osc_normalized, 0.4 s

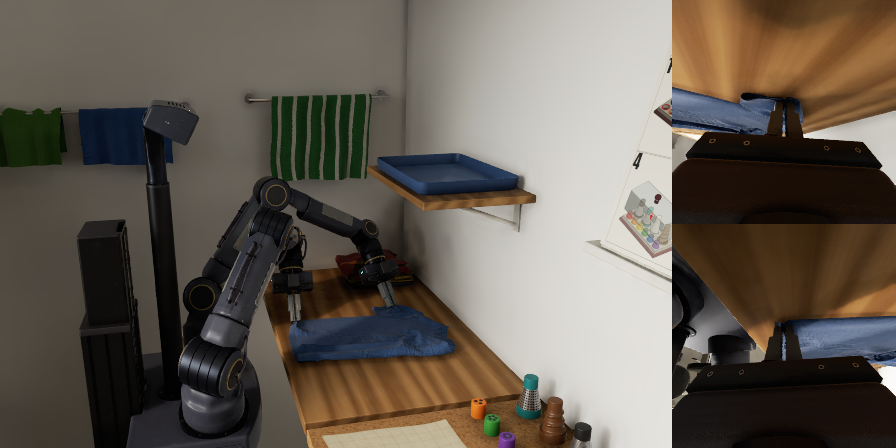R 297 120 18, -2 -55 -84, 100 -3 0, 4. L 581 153 18, 20 -59 -78, 95 33 0, 4. Base. Camera 62 -1448 729, 21 94 -27, 98 -22 -1

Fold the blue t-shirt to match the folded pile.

[0.026, 0.000, -0.006, 0.000, 0.000, 0.000, 0.97, -0.002, -0.001, 0.000, 0.005, -0.006, 0.000, 0.98, 0.000, 0.000, 0.000]
